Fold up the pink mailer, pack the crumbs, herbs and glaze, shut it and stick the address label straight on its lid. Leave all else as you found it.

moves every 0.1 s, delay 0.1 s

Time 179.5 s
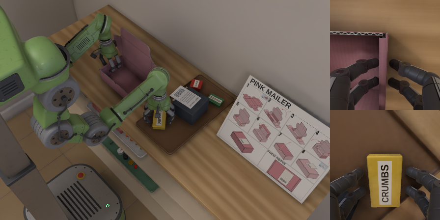C553 R497807470500600500400500505071t518457646i518544647m482544647r482457647e438757422 L439804543504600496431505572020t518517643i518481644m482481644r482516643e378763500

Rt500503500i500497500m500497500r500503500 Lt500506503i500495502m500495502r500507503
Rt500505500i500495500m500495500r500505500 Lm500497501
R499500500t500505500i500495500r500505500 Lt500502501r500502501
Rt500505500i500495500m500495500r500505500 Li500499500
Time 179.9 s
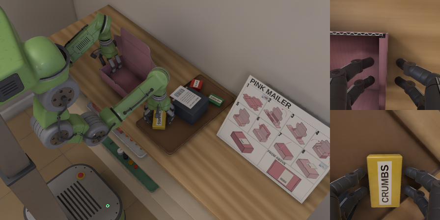C553 R497807470500600500400500505064t518460646i518540647m482540647r482460647e438757422 L439804543504600496431505572036t518526647i518474646m482474646r482526647e378763500

Rt500505500i500495500m500495500r500505500
Rt500505500i500495500m500495500r500505500
Rt500505500i500495500m500495500r500505500
Rt500505500i500495500m500495500r500505500
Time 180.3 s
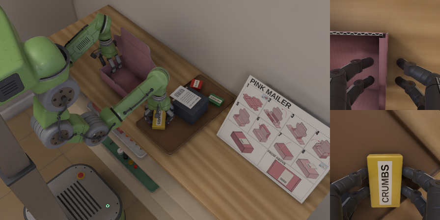C553 R497807470500600500400500505053t518466647i518535647m482535647r482466647e438757422 L439804543504600496431505572038t518527647i518473646m482473646r482527647e378763500

Rt500501500i500498500m500498500r500502500
Rt500504499i500493499m500493499r500507499
Rt500508498i500487497m500488497r500512497
Rt500510498i500485497m500485497r500514497
Rm500486497 L499497499
L499484499499500499500
L498470500498500498500
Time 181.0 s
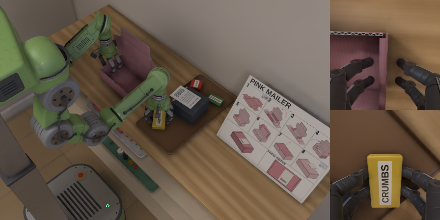C553 R497808470500600500400500505050t518468646i518533646m482533646r482467646e438757422 L439803543504600496431506572038t518527647i518473646m482473646r482527647e378763500

L493462505497500497500
L485462512496500497500
L474473521496500497500
L466485528497500497500
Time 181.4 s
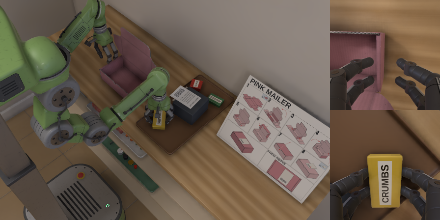C553 R497808470500600500400500505050t518468646i518533646m482533646r482467646e438757422 L435788547509599491431512572038t518527647i518473646m482473646r482527647e378755502

L468492527498500497500
L475495521498500498500
L486497512
L495498503
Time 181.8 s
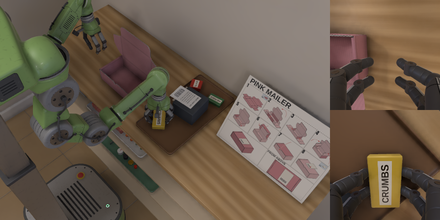C553 R497807471500600500400500505050t518468646i518533646m482533646r482467646e438757422 L422785557513598487432518571038t518527647i518473646m482473646r482527647e373750505

Le499486498
Le499487498
hold
hold
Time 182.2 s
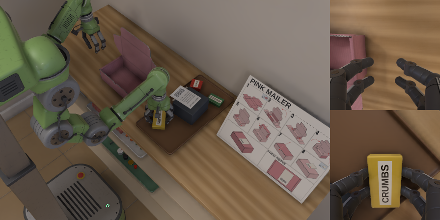C553 R497807470500600500400500505050t518468646i518533646m482533646r482467646e438757422 L422784557512598488432517571038t518527647i518473646m482473646r482527647e373749506

L499499500
Le499487499
L499499500
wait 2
R499484499
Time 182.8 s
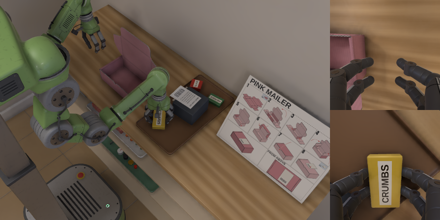C553 R497807470500600500400500505050t518468646i518533646m482533646r482467646e438757422 L422784558512598488432517571038t518527647i518473646m482473646r482527647e373749506

R499468499
R500457499
R498453501
R488460508
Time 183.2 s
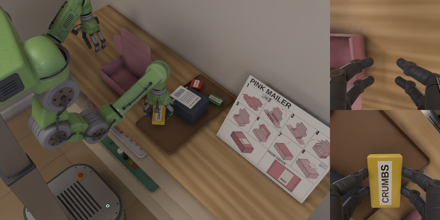C553 R497799470500600500400500505050t518468646i518533646m482533646r482467646e439753423 L422784558512598488432517571038t518527647i518473646m482473646r482527647e373749506

R478472517500501500500
R472487527500506500500
R471498535500513501500
R473502541500518501500
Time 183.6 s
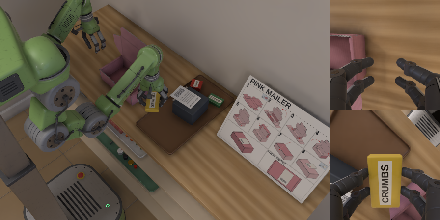C553 R491784476501600500400501507050t518468646i518533646m482533646r482467646e438747425 L422784558512598488432517571038t518527647i518473646m482473646r482527647e373749506

R475502543500522500500
R476502543500523500500
R477501543501523501500
R477501543501523500500
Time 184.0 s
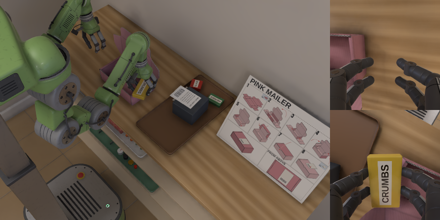C553 R478785496501600499408501539050t518468646i518533646m482533646r482467646e439749435 L422784558512598488432517571038t518527647i518473646m482473646r482527647e373749506

R477501542501523500500
R480500536501520500500
R485499527501515500500
R492499514501508500500
